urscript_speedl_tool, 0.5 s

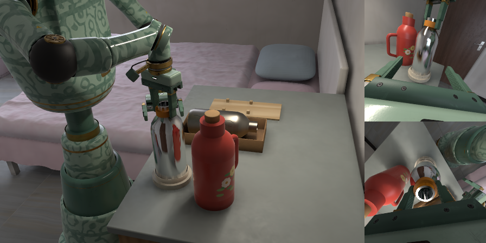R -82 481 889, 1 100 0, -76 0 65, 52. L -100 582 1042, 13 1 -99, -99 0 -13, 110. Base. Camera 729, -3 51 86, 100 7 0

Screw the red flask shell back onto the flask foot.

speedl(in_tool([0.000, -0.001, 0.000, 0.00, 0.00, 0.00]), a=5) # right
rq_move(76) # right
speedl(in_tool([0.000, 0.000, 0.000, 0.00, 0.00, 0.00]), a=5) # left
rq_move(1) # left
set_base([0.000, 0.000, 0.000])
